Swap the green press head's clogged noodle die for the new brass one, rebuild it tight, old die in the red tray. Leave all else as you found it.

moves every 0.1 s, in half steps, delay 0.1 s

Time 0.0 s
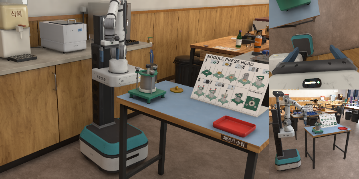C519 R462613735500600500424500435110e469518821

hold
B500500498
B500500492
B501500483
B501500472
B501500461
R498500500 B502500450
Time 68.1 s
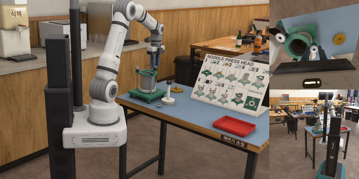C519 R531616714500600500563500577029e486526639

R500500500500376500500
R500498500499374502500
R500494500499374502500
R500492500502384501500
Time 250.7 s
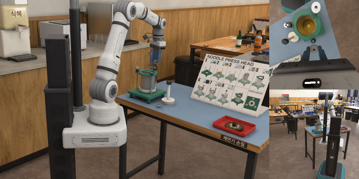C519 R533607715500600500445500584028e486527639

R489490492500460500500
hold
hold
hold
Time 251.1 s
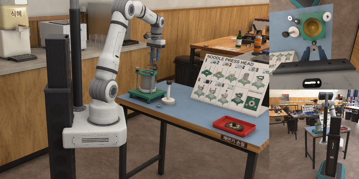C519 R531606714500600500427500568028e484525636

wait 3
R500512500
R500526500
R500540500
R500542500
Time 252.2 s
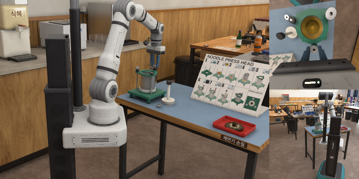C519 R531616714500600500427500568028e486527639

hold
R498502499500548500500
R498502499500598500500
R498502499500624500500
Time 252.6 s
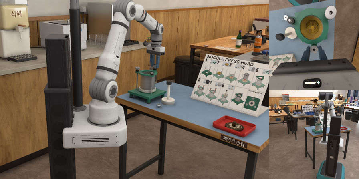C519 R531616714501600500435500576028e486527639

R498502499499626502500
R498502499500626500500
R498502499500626500500
R498502499500626500500
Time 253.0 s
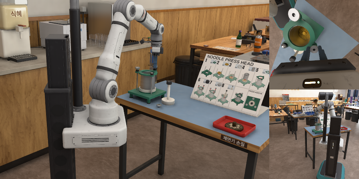C519 R531616714500600500518500598028e486527639

R498502499499626502500
R499502502500626500500
R499502502500626500500
R499502502500626500500
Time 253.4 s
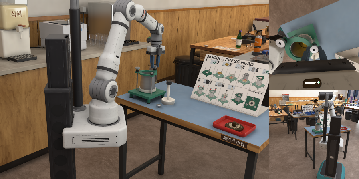C519 R531616714500600500588500547028e486527639

R499502502500626500500
R499502502500624500500
R500502500500624500500
R500502500500626500500
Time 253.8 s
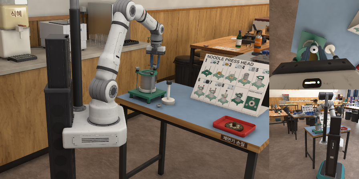C519 R531616714500600500587500450028e486527639

R500502500500626500500
R500502500500626500500
R500502500500624500500
R500502500500624500500
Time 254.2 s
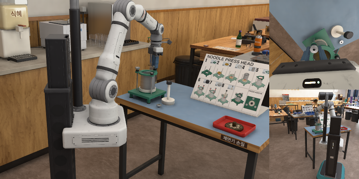C519 R531616714500600500526500403028e486527639

R500502500500626500500
R500502500500626500500
R500502500500626500500
R500502500498626499500
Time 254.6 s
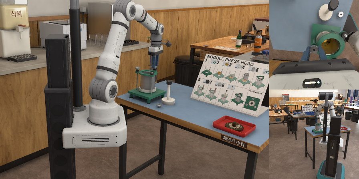C519 R531616714500600500441500419028e486527639

R500502500497626500500
R500502500500624500500
R500502500500618500510
R500502500500582500500
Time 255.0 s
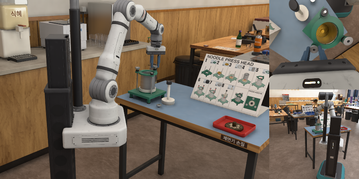C519 R531617714500600500400500496028e486527639

R500502500500532500500
R498500499500462500500
R498498499500408500500
R500498500500380500500
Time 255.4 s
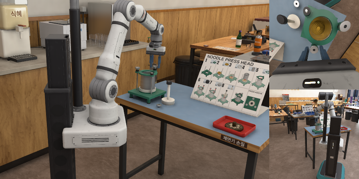C519 R531617714500600500402500521038e486527639

R500500500500376500500
R500500500502376501500
R500500500502374501500
R501498498500374500500
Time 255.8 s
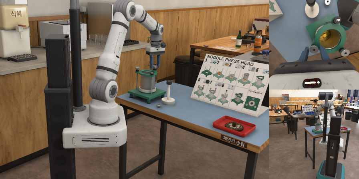C519 R531617714500600500421500439038e486527639

R500500500500376500500
R500500500500376500500
R500500500500376500500
R500500500500374500500
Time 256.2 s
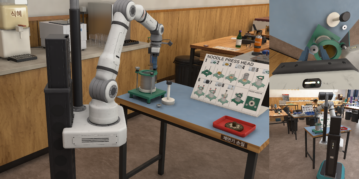C519 R531617714500600500499500400038e486527639

R500500500500374500500
R500500500500376500500
R500500500500376500500
R500498500500376500500
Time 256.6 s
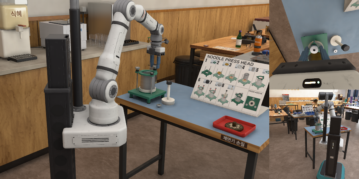C519 R531617714500600500577500437038e486527639

R500500500500374500500
R500500500500374500500
R498500499500376500500
R500500500500376500500
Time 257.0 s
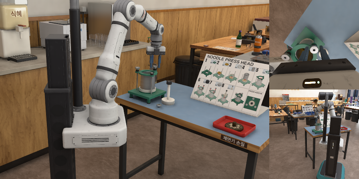C519 R531617714500600500598500521038e486527639

R500500500500376500500
R500500500500374500500
R500498500500374500500
R500498500500376500500
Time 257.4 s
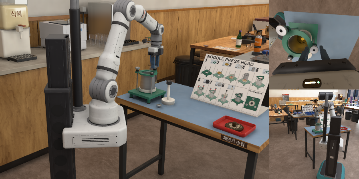C519 R531617714500600500534500594038e486527639

R500500500500376500500
R500500500502376501500
R498500499502382501462
R500500500500418500500
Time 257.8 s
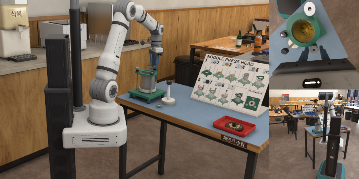C519 R531617714500600500458500591038e486527639

R500500500500460500500
R500500500500488500500
hold
R500500500500500500500
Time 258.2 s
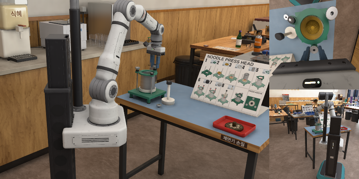C519 R531617714500600500427500568029e486527639

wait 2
R500500500500550500500
R500500500500600500500
R500500500500622500500
R500500500500624500500
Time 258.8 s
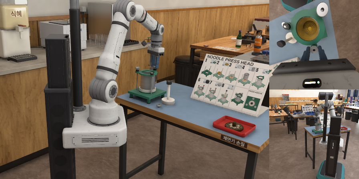C519 R531617714500600500454500589028e486527639

R500500500498626499500
R500500500498626499500
R500500500500624500500
R500500500500624500500
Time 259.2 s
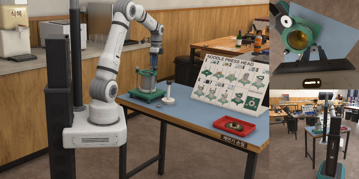C519 R531617714500600500550500586028e486527639

R500500500500624500500
R500500500500626500500
R500500500499626502500
R500500500499624502500
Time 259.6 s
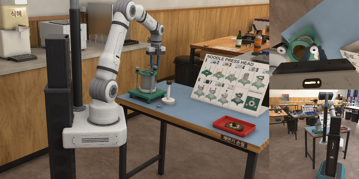C519 R531617714500600501597500526028e486527639

R500500500500624500500
R500500500500626500500
R500500500500626500500
R500500500500624500500
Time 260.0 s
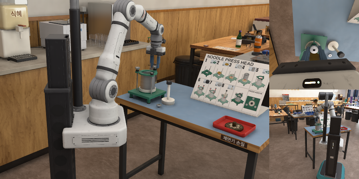C519 R531617714500600500573500432028e486527639

R500500500499624502500
R500500500499626502500
R500500500500626500500
R500500500498624499500
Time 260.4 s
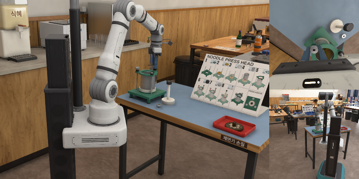C519 R531617714500600500493500400028e486527639

R500500500498624499500
R500500500498626499500
R500500500500626500500
R500500500500624500500
